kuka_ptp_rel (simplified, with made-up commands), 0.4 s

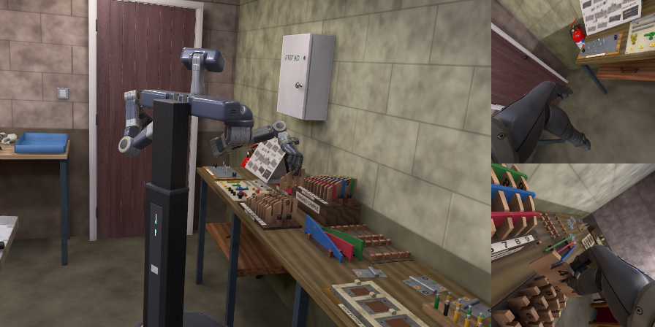R joints -54 69 74 100 -118 -90 47, 377 -307 231, -28 -14 -95, -13 -97 18, 1, tips 15 39 124, 23 54 125, 6 54 125, -10 43 56, -22 41 51. L joints 107 60 -29 91 66 -109 -28, 221 611 288, -1 0 -100, -97 -26 1, 96, tips 15 12 123, 21 -106 124, 4 -106 125, -13 -107 122, -28 -104 102. Torso joints 670. Base. Camera -1326 -1453 710, 74 63 -22, 66 -75 7

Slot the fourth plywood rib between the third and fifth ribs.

R: PTP_REL {A1 -4.97, A2 5.84, A3 7.51, A4 -11.30, A5 -5.65, A6 -13.35, A7 25.36}
R: GRIP(0.0)
L: PTP_REL {A1 0.01, A2 0.06, A3 0.04, A4 0.01, A5 0.05, A6 -0.05, A7 0.04}
